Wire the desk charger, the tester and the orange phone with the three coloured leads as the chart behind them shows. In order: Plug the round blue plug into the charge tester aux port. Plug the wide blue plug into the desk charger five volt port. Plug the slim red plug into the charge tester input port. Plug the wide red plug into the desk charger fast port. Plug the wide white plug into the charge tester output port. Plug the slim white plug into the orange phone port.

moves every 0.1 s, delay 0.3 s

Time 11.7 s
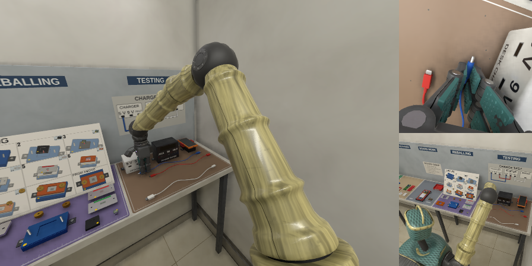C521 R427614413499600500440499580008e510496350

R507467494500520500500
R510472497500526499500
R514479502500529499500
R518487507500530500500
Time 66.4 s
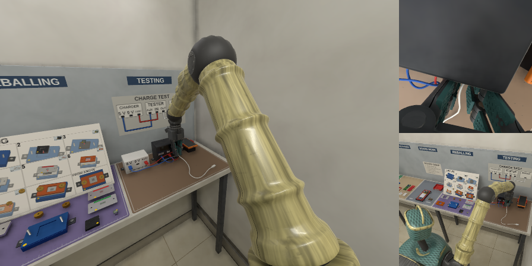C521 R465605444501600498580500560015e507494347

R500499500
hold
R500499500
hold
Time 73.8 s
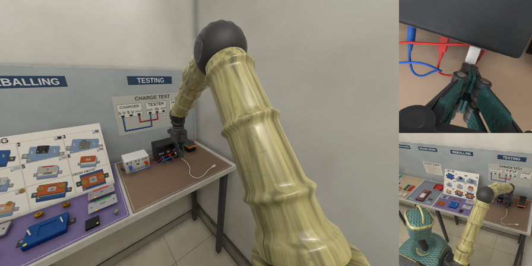C521 R470605438499600500580500559000e511488342

R493501509
R492501510
hold
hold
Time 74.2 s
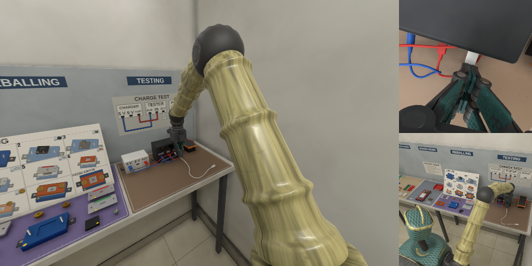C521 R469604440501600498580501559000e510490344

R496501504
R499500500
R501498497
R503497495
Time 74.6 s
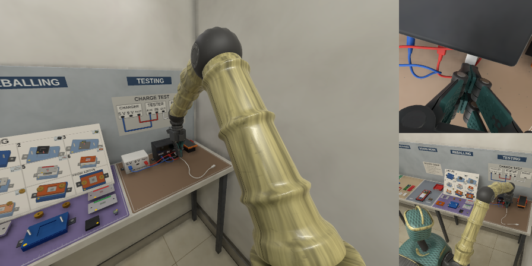C521 R469604439501600498581500559000e510490344

R504497496
hold
R501500500
hold
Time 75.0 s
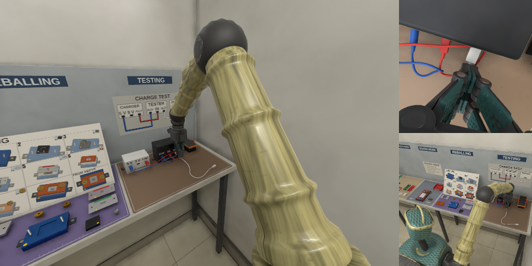C521 R471603438499600500580500559000e512487341

R500500500500500500527
hold
hold
hold
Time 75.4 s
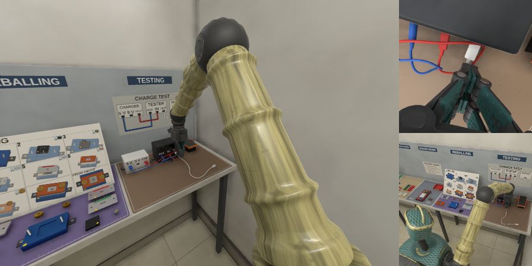C521 R471603438499600500580500559004e512487341

R499499499
hold
hold
hold
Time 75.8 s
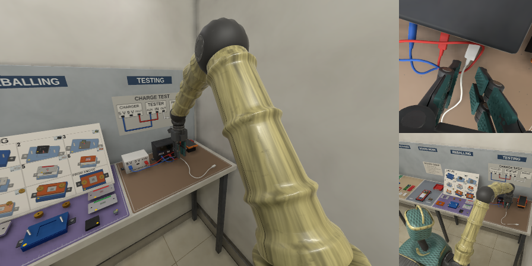C521 R470603438499600500580500559027e512487341

R496503503500500499495
R493505506
R491504509
R493501509
R496500505
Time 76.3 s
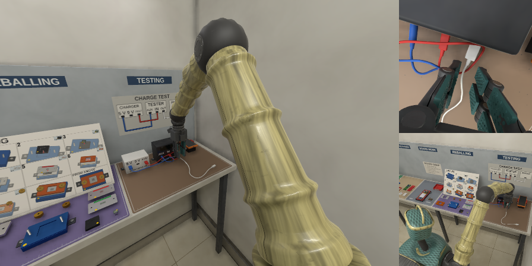C521 R469604439500600500580500559022e510489342

R498500502
hold
hold
R500499499500500500478
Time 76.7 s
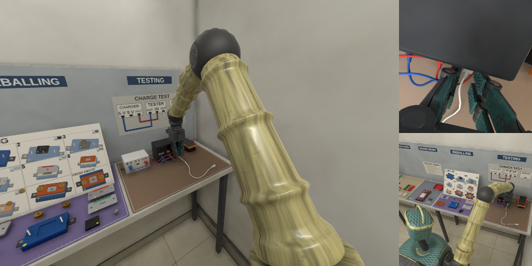C521 R467605441500600500580500559022e509491344

hold
hold
R499500500
hold
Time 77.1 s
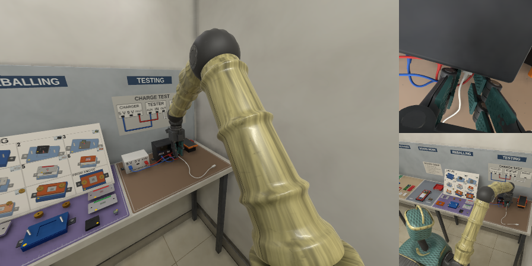C521 R467605441500600500580500559018e509491344

R500500499
R501500498
R503500496
R505499493
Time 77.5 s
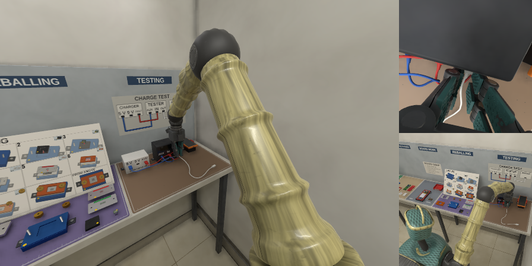C521 R467605441500600500581500559015e509491344

R507499491
R508499490
R507499492500500500500
R506500493
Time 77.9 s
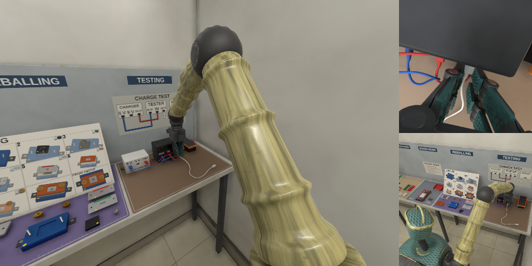C521 R469605439500600500580500559015e510489343

hold
R500499498
hold
hold
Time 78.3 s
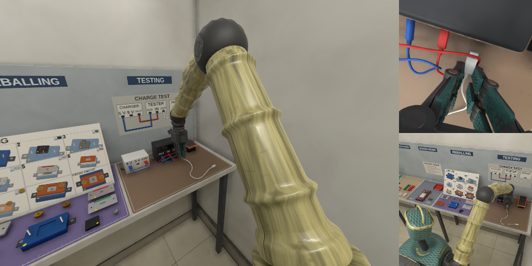C521 R471605437500600500580500559015e512487341

hold
R505499494499498500500
R510499489498495499500
R511498488497490497500
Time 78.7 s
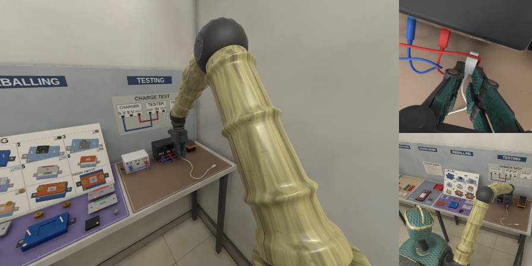C521 R471605437500600500580500559015e512487341

R509498491495486495500e501500500
R508499493494484494500
R508499494494483494500
R509498495495483493500
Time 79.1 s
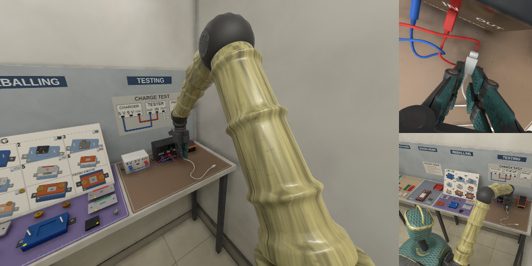C521 R475604433504600496571500570015e514486340

R509499496495483493500
R508499497496483492500
R509499499496484492500
R509499500497484492500
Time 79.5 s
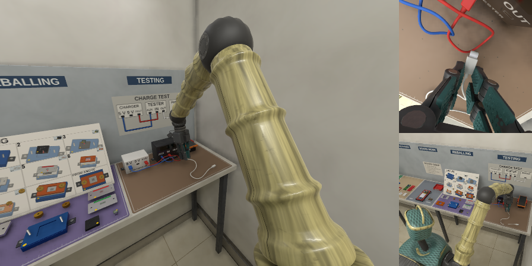C521 R479604430516598491551500586015e514487342

R510499501497484492500
R512498502498483492500
R513498503498485493500
R515498504499491496500
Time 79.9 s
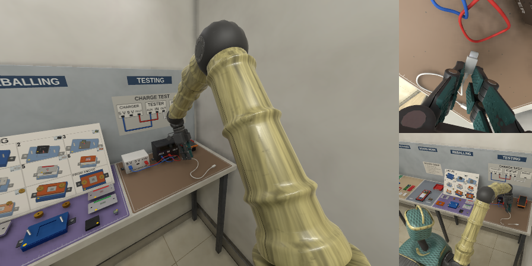C521 R483604430530595491529500596015e511488342

R516499505
R511499503
hold
hold
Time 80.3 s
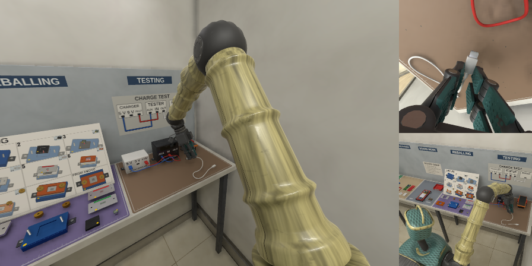C521 R490603432537593495515500599015e512488342

hold
hold
R496499503501507503500
R491498506502516507500
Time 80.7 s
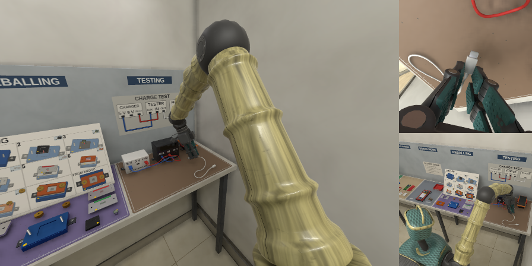C521 R491603433537593495515500599015e513488342

R490498507503521510500
R490498507504523511500
R489497507505524511500
R489497507506524511500
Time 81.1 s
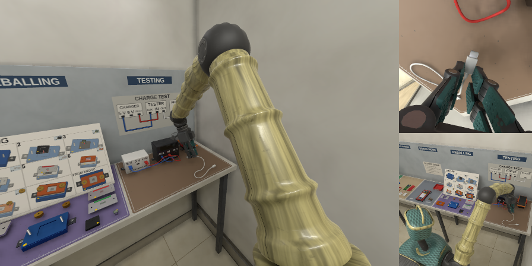C521 R488603434527596491533499594015e515489344

R490498508508524510500
R489498507508524509500
R485499506507520507500
R481501505506515505500
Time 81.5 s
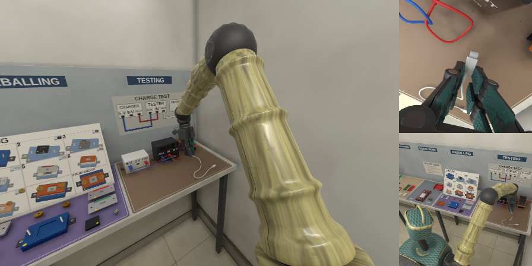C521 R483602438507600494568500573015e518488344

R482504501
R485506497501502501500
R487507494
R489506493
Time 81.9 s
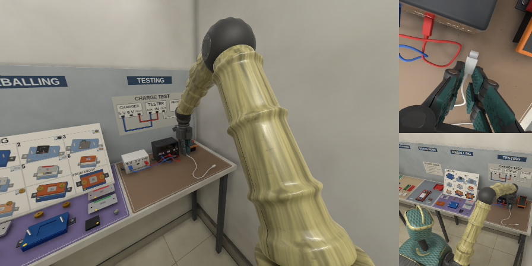C521 R475603440500600500580500560015e515487342

R492503496
hold
R499500500
hold
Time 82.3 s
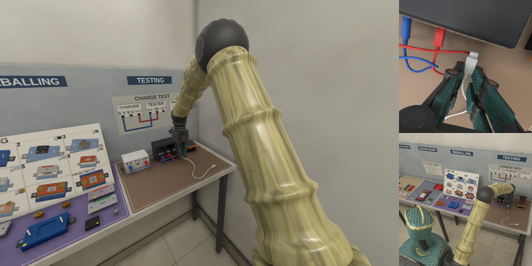C521 R472605438500600500580500560015e512488341

hold
R498499501
R496500502
R495500503
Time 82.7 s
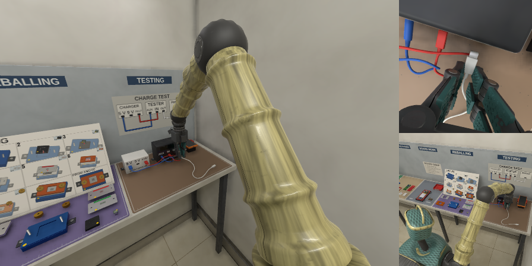C521 R471605438500600500580500560015e512488341

R495500503
R496500503
R497500503
R497499504
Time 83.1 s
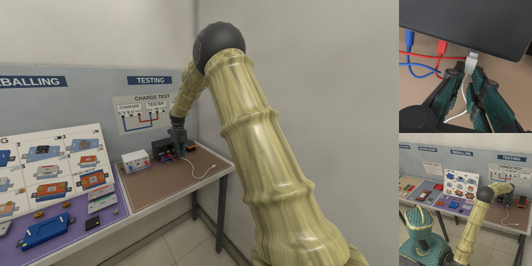C521 R469605439500600500580500560015e511489342

R496499505
R496500506
R495500506
R494500507
